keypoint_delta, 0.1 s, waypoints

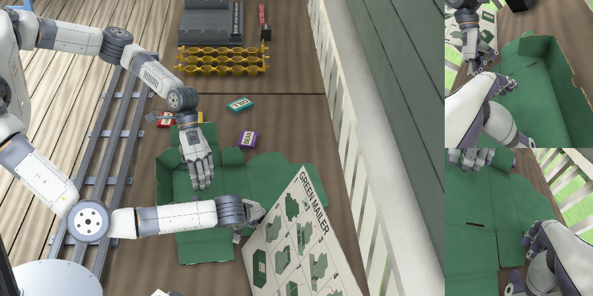R 42 1119 1143, 5 99 11, 42 -12 90, 28, tips 16 17 106, 16 77 107, 6 44 74, -10 40 66, -21 39 60. L -106 1075 1330, -2 100 1, -35 -1 94, 96, tips 15 12 123, 21 -106 124, 4 -107 125, -13 -107 122, -28 -104 102. Base. Camera 1135, -1 59 81, 100 1 0

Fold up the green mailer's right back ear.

R500499500501501501500501501t500499500i499500500m500500500r500500500l500500500 L496539498503501496500500504t500500500i500500500m500500500r500500500l501499500
